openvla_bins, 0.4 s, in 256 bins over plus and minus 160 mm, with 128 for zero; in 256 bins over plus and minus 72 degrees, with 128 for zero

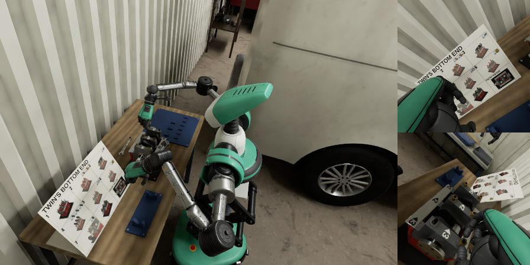R -298 -32 1434, -15 75 64, -16 62 -77, 8, tips 18 31 107, 18 63 108, 6 43 74, -10 40 65, -22 39 60. L -257 202 1009, -14 77 63, 96 26 -10, 22, tips 15 -21 124, 15 -72 125, 6 -43 74, -10 -40 66, -21 -39 60. Base. Camera 1112, 14 -76 -63

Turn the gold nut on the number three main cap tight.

129 132 130 140 61 71 20 128 128 128 128 128 128 128 128 128 128 128 128 128 128 128 128 128 128 128 128 128 59 128 128 128 128 128 128 128 128 128 128 128 128 128 128 128 128 128 128
